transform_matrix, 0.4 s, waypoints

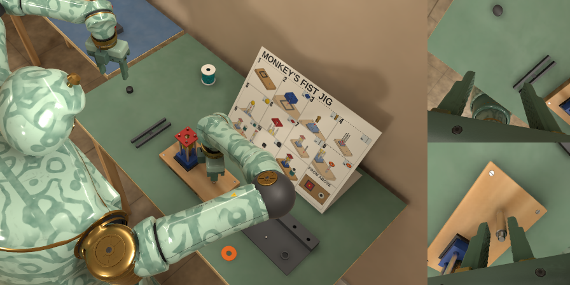R 433 -111 76, 0 1 -100, -62 -78 0, 25. L 400 292 199, 0 0 -100, 48 -88 0, 62. Base. Camera -4 -572 1158, 39 41 -83, 73 -68 1
right matrix: 0.784 -0.620 -0.004 0.433 -0.620 -0.784 0.007 -0.111 -0.008 -0.003 -1.000 0.076; gripper: 0.025
left matrix: 0.878 0.479 0.002 0.400 0.479 -0.878 0.002 0.292 0.003 0.000 -1.000 0.199; gripper: 0.062
base: 0.000 0.000 0.000

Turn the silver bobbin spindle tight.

right matrix: 0.965 -0.261 -0.006 0.432 -0.261 -0.965 0.004 -0.111 -0.007 -0.002 -1.000 0.077
left matrix: 0.877 0.480 0.003 0.399 0.480 -0.877 0.003 0.293 0.004 -0.001 -1.000 0.199; gripper: 0.063
base: 0.000 0.000 -0.001
